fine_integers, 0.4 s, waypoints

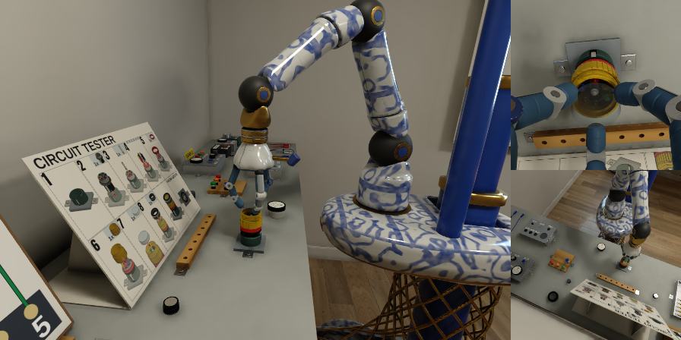R 407 223 110, 0 1 -100, 53 85 1, 36, tips 0 -25 146, 22 13 146, -24 14 146. Base. Camera 301 856 390, 15 -94 -29, -99 -17 3
40680,22265,10990,8633,30186,93,3580,0,-2507,14610,2183,1276,14605,-2362,1380,14608,0,0,0

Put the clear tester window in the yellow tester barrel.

40827,22108,10553,8651,30186,108,2130,0,-1465,14255,875,500,14036,-1044,603,14115,3,1,0
